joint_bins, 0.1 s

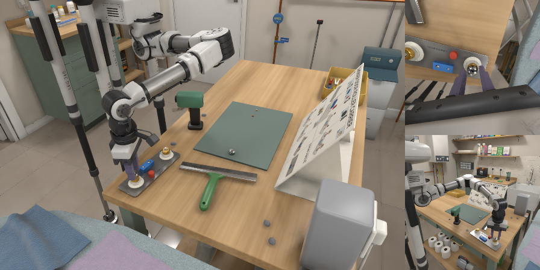R joints 9 102 98 106 81 79 42, 473 -429 62, 0 0 -100, 40 -92 0, 30. Torso joints 662. Base. Camera 964 -861 628, -41 70 -58, 88 48 -3

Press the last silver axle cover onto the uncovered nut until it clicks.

124 130 125 130 125 130 130 69 128 128 128 128
